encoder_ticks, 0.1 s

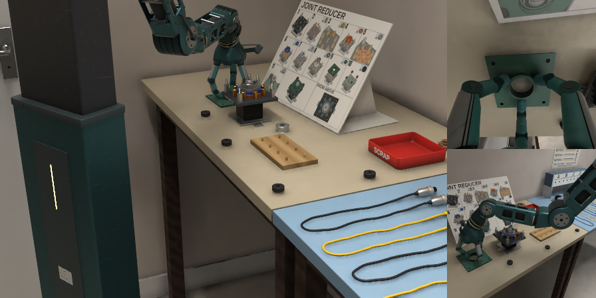R joints -15 23 72 12 -57 160, 557 145 871, 0 0 -100, -86 -52 0, 48, tips 0 -32 152, 29 17 152, -28 16 152. Torso joints 779. Base. Camera -900 -1110 1477, 69 61 -38, 65 -76 -3
1881,2310,2870,2188,1401,3871,48,0,-32,152,29,17,152,-28,16,152,779,0,0,2048

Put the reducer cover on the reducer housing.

1881,2310,2878,2186,1392,3873,33,0,-18,148,12,7,145,-12,7,146,779,0,0,2048
